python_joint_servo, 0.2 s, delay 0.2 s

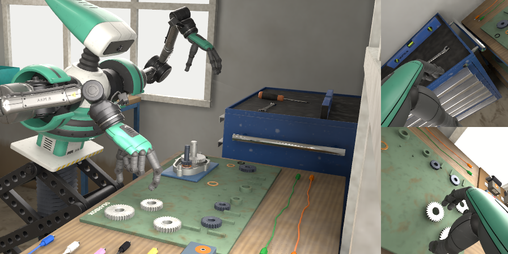R joints 113 94 -83 125 78 -68 32, 497 -351 70, -1 0 -100, 100 3 -1, 71, tips 15 4 125, 23 90 125, 6 90 125, -10 40 66, -22 39 59. L joints 57 93 15 125 103 -102 37, 379 330 266, 0 0 -100, -100 0 0, 96, tips 15 12 123, 21 -106 124, 4 -106 125, -13 -107 122, -28 -104 102. Torso joints 120. Base. Camera 962 -1169 422, -37 90 -23, 92 39 5
right.servo_j([1.972, 1.636, -1.455, 2.181, 1.365, -1.194, 0.556])
right.gripper.move(0.071)
right.move_thumb(0.015, 0.004, 0.125)
right.move_index(0.023, 0.090, 0.125)
right.move_middle(0.006, 0.090, 0.125)
right.move_ring(-0.010, 0.040, 0.066)
right.move_little(-0.022, 0.039, 0.059)
left.servo_j([0.990, 1.622, 0.261, 2.182, 1.790, -1.786, 0.641])
left.gripper.move(0.096)
left.move_thumb(0.015, 0.012, 0.123)
left.move_index(0.021, -0.106, 0.124)
left.move_middle(0.004, -0.106, 0.125)
left.move_ring(-0.013, -0.107, 0.122)
left.move_little(-0.028, -0.104, 0.102)
torso.move(0.120)
base.move(0.000, 0.000, 0.000)

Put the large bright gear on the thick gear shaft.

right.servo_j([2.045, 1.734, -1.555, 2.078, 1.446, -1.130, 0.320])
right.move_little(-0.021, 0.039, 0.059)
left.servo_j([0.989, 1.634, 0.264, 2.178, 1.799, -1.780, 0.638])
torso.move(0.118)
